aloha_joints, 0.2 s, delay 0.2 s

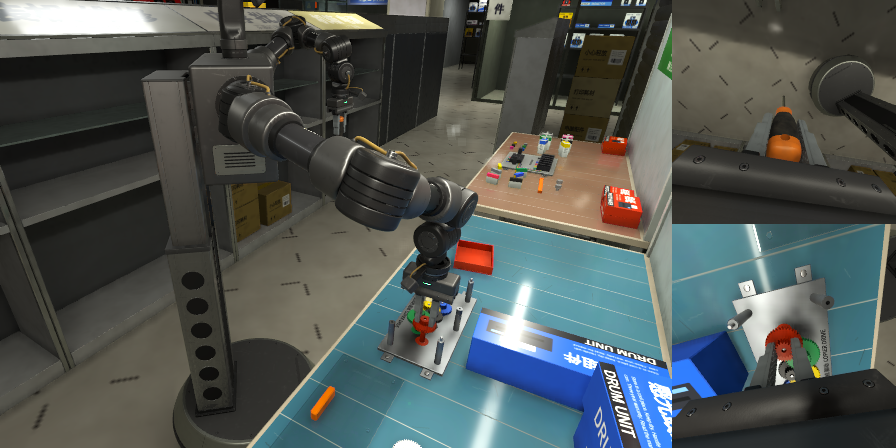R joints 78 65 -102 105 -69 -10 -100, 425 -460 75, 0 0 -100, -75 67 0, 21. L joints 129 57 -125 130 -77 15 115, 400 379 290, 0 0 -100, -69 -72 0, 33. Torso joints 803. Base. Camera 83 -1112 661, 18 87 -45, 98 -20 2
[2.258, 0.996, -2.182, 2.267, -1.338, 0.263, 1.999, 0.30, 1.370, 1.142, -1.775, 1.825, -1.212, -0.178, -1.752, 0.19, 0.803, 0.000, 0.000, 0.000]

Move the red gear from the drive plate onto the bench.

[2.259, 0.997, -2.181, 2.268, -1.338, 0.264, 2.001, 0.01, 1.429, 1.194, -1.745, 1.957, -1.303, -0.165, -1.667, 0.00, 0.803, 0.000, 0.000, 0.000]
